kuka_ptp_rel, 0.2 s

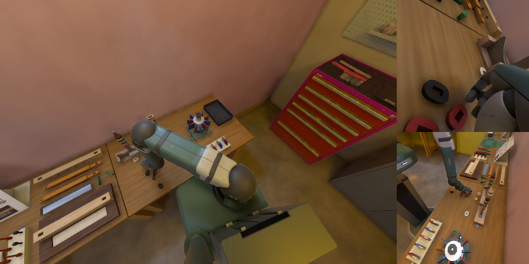R joints -45 76 101 -34 -12, 416 362 10, 10 -8 -99, 59 81 0, 30, tips 16 16 107, 16 78 108, 6 43 74. Torso joints 780. Base. Camera 6 150 978, 50 -18 -84, -33 -94 0

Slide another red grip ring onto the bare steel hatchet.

PTP_REL {A1 0.15, A2 1.34, A3 -1.58, A4 0.13, A5 -0.59}
GRIP(23.9)
SET_thumb({thumb_x 1.5, thumb_y 4.8, thumb_z -0.4})
SET_index({index_x 1.4, index_y -4.0, index_z 0.1})
